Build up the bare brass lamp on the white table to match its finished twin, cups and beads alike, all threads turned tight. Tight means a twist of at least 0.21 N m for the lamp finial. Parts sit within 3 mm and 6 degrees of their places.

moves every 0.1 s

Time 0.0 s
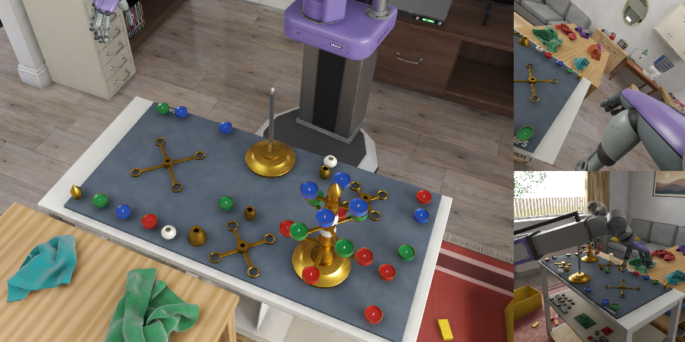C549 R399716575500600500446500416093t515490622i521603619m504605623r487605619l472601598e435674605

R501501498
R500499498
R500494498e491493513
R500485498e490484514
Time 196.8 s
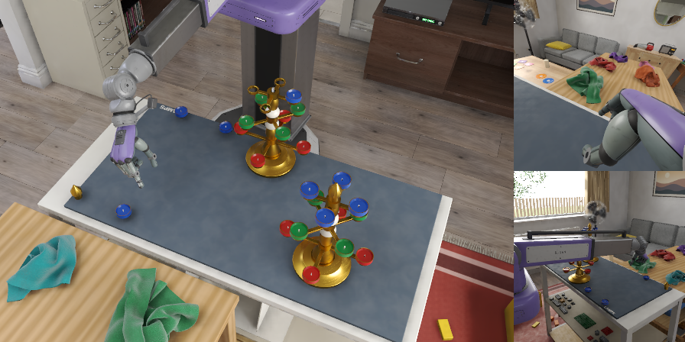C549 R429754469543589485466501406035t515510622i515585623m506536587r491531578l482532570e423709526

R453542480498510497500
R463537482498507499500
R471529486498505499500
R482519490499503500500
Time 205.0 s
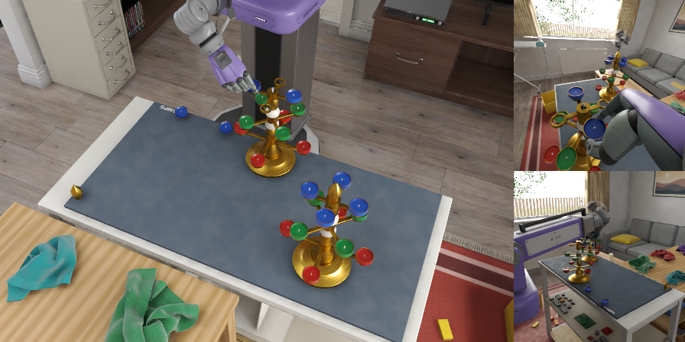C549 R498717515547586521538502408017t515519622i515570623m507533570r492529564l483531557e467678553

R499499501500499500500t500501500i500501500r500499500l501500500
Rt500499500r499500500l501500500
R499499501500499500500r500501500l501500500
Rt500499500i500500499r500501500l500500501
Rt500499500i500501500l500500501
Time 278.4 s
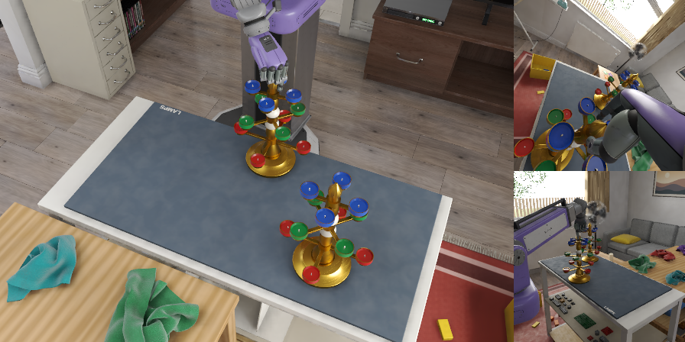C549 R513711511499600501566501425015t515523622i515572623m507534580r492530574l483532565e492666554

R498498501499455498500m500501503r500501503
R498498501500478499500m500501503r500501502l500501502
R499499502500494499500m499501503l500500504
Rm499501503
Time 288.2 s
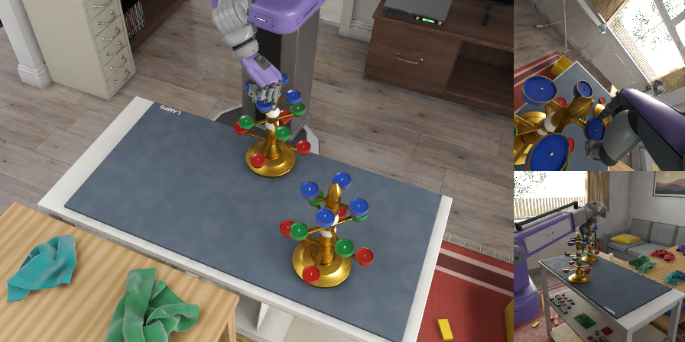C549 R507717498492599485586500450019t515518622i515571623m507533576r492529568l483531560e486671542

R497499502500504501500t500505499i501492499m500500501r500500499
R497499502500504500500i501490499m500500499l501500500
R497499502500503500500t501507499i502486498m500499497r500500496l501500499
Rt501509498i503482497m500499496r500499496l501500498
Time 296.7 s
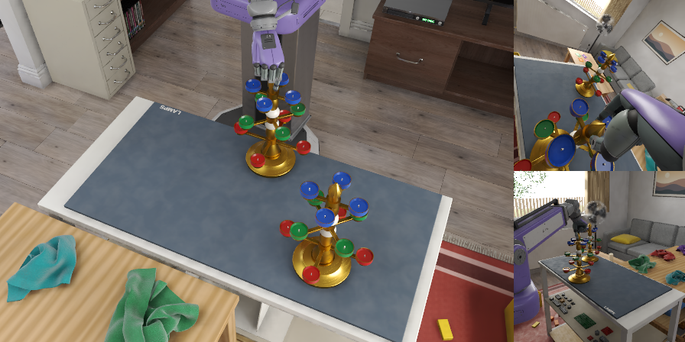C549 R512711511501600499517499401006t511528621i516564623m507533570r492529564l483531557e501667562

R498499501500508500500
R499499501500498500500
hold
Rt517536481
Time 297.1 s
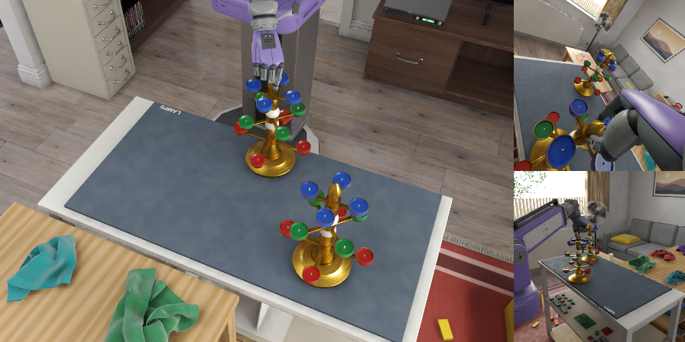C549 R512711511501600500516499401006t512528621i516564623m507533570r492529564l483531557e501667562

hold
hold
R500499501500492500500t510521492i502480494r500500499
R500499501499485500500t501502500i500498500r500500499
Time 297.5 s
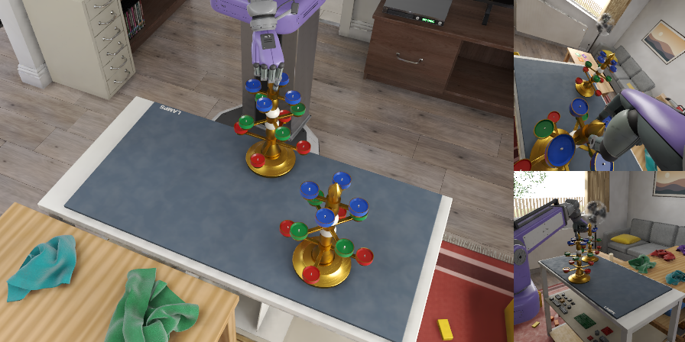C549 R512711511501600500520500402006t513528621i516565623m507533570r492529564l483531557e500667562

R500499501499487500500t500499500i500501500r499500500l500500499
R500499501500495500500r499500500l500500499
Rt500500499i501500500r501500500l500500501
Ri500501500r501500500l500500501
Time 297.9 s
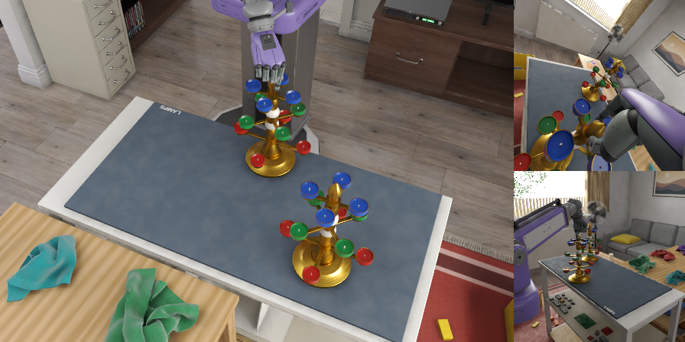C549 R512711511501600500531499405010t513525622i516567623m507533570r492529564l482531556e498667561

Rt500497500i500504500
R499498502t502492500i500510500m500500506r499500503l500500502
R499490502t502489500i499512500m500501506r499501510l500500505
R498479502t501490500i499513499m500502508r499501509l500500507
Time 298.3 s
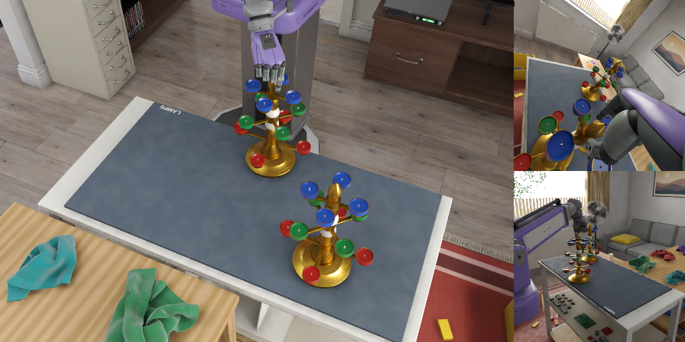C549 R512710511501600500531500405021t514518621i516576623m507533575r492529568l482531559e498666561

R498464501t501491500i500512499m500501504r499502509l500500510
R498452502500501500500t501493500i500509499m500502509l500501509
R498442503i500504500r500501504
R498439506500502500500m499502506
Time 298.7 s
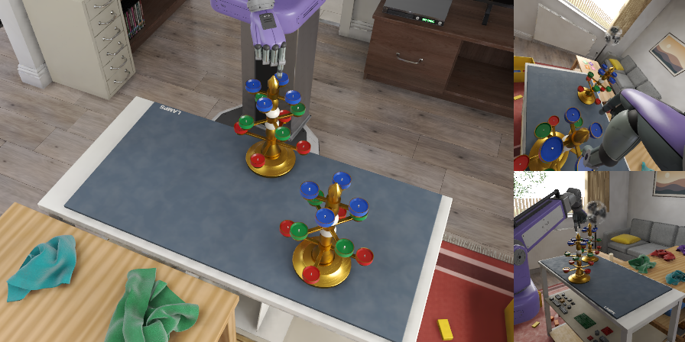C549 R512694511501600500530499405038t515509621i515588622m507535584r491531578l482532569e498653561

R499446512500507500500
R500461519500511499500
R500488519500511499500m500500501
R499512514500507500500
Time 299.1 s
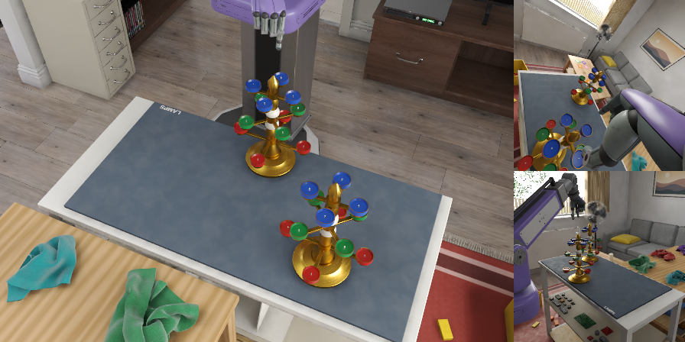C549 R512679517501600499520499402039t515508621i515588622m506536586r492531578l482532570e500641566

R498521507
R498515504
R498506502
hold
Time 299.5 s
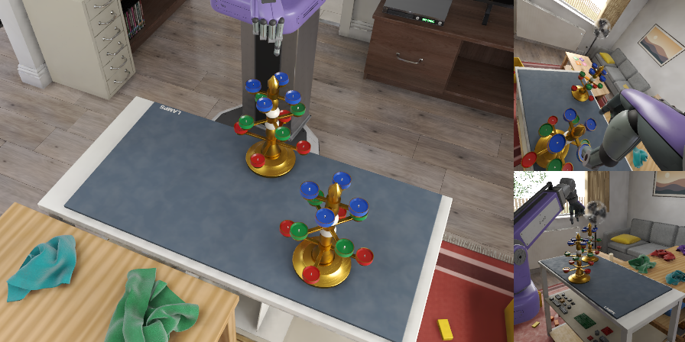C549 R511685518501600499517499401039t515508621i515588622m506536587r492531578l482532570e501646568

hold
hold
hold
hold
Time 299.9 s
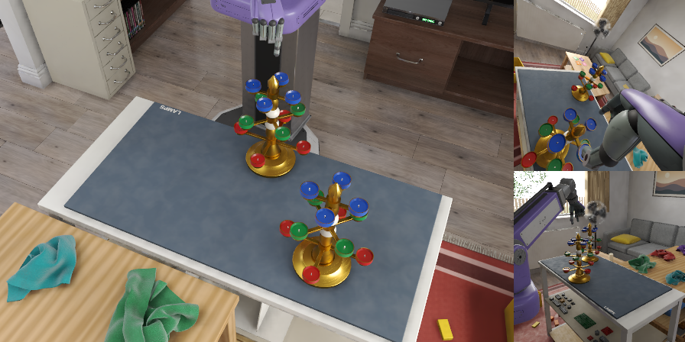C549 R511685518501600499517499401039t515508621i515588622m506536587r492531578l482532570e500646568

hold
hold
hold
hold
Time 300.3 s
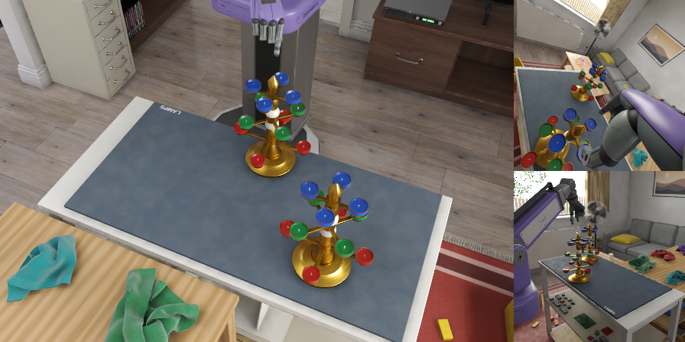C549 R511685518501600499517499401039t515508621i515588622m506536587r492531578l482532570e501646568

done
